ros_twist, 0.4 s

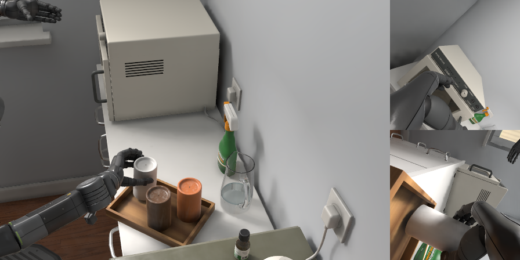R 290 -489 102, 81 -45 -38, 49 87 0, 61, tips 16 7 124, 21 83 125, 4 83 125, -12 82 121, -28 80 109. L 514 79 352, -11 -99 -8, -98 10 14, 96, tips 15 12 123, 21 -106 124, 4 -106 125, -13 -107 122, -28 -104 102. Camera -470 -1100 1027, 68 39 -62, 52 -85 3

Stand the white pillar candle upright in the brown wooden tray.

right_twist: {linear: {x: 0.000, y: 0.000, z: -0.024}, angular: {x: 0.00, y: 0.00, z: 0.00}}
right_gripper: {position: 0.046}
right_thumb: {thumb_x: 0.000, thumb_y: 0.000, thumb_z: 0.000}
right_index: {index_x: 0.000, index_y: 0.000, index_z: 0.000}
right_middle: {middle_x: 0.000, middle_y: 0.000, middle_z: 0.000}
right_ring: {ring_x: 0.000, ring_y: 0.000, ring_z: 0.000}
right_little: {little_x: 0.000, little_y: 0.000, little_z: 0.000}
left_twist: {linear: {x: -0.001, y: 0.002, z: 0.000}, angular: {x: 0.00, y: 0.00, z: 0.00}}
left_gripper: {position: 0.096}
left_thumb: {thumb_x: 0.000, thumb_y: 0.000, thumb_z: 0.000}
left_index: {index_x: 0.000, index_y: 0.000, index_z: 0.000}
left_middle: {middle_x: 0.000, middle_y: 0.000, middle_z: 0.000}
left_ring: {ring_x: 0.000, ring_y: 0.000, ring_z: 0.000}
left_little: {little_x: 0.000, little_y: 0.000, little_z: 0.000}
